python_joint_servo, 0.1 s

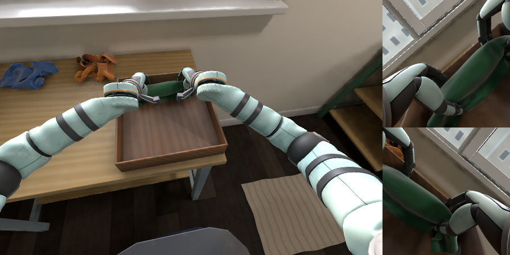R joints 56 34 -38 93 32 -66 73, 669 -91 39, 34 20 -92, 93 7 36, 10, tips 13 21 105, 25 48 106, 4 38 102. L joints 66 33 -53 91 30 -71 91, 665 38 39, 35 -18 -92, -93 5 -36, 47, tips 13 -2 104, 17 -62 106, 3 -61 106. Torso joints 152. Base. Camera 202 -16 488, 52 -14 -84, -18 -98 5
right.servo_j([0.971, 0.595, -0.662, 1.628, 0.566, -1.157, 1.273])
right.gripper.move(0.010)
right.move_thumb(0.013, 0.021, 0.105)
right.move_index(0.025, 0.048, 0.106)
right.move_middle(0.004, 0.038, 0.102)
left.servo_j([1.152, 0.580, -0.928, 1.581, 0.530, -1.231, 1.590])
left.gripper.move(0.047)
left.move_thumb(0.013, -0.002, 0.104)
left.move_index(0.017, -0.062, 0.106)
left.move_middle(0.003, -0.061, 0.106)
torso.move(0.152)
base.move(0.000, 0.000, 0.000)

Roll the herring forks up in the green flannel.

right.servo_j([0.971, 0.594, -0.667, 1.630, 0.568, -1.153, 1.268])
right.gripper.move(0.000)
right.move_thumb(0.015, 0.046, 0.097)
right.move_index(0.017, 0.031, 0.099)
right.move_middle(0.004, 0.038, 0.101)
left.servo_j([1.153, 0.580, -0.929, 1.580, 0.534, -1.217, 1.584])
left.gripper.move(0.032)
left.move_thumb(0.015, -0.035, 0.099)
left.move_index(0.017, -0.045, 0.101)
left.move_middle(0.004, -0.051, 0.103)
